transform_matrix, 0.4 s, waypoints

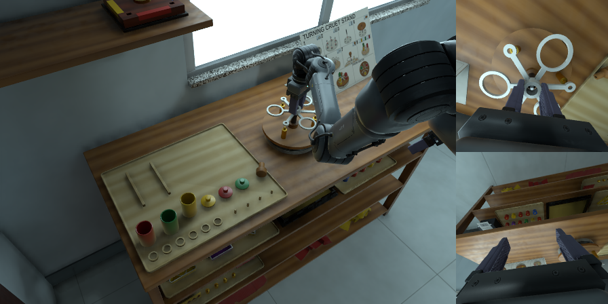R 287 -158 144, 40 14 -91, -34 94 0, 94. L 552 177 137, 1 1 -100, -58 81 0, 32. Base. Camera -324 625 923, 67 -15 -73, -22 -98 0
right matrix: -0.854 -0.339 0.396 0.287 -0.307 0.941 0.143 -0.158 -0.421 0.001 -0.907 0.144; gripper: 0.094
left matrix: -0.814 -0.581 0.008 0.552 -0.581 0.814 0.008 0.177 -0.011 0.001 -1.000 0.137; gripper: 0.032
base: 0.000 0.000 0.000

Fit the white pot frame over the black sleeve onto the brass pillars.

right matrix: -0.854 -0.339 0.396 0.287 -0.307 0.941 0.144 -0.158 -0.421 0.001 -0.907 0.144
left matrix: -0.814 -0.581 0.010 0.552 -0.581 0.814 0.008 0.177 -0.013 0.001 -1.000 0.126; gripper: 0.001
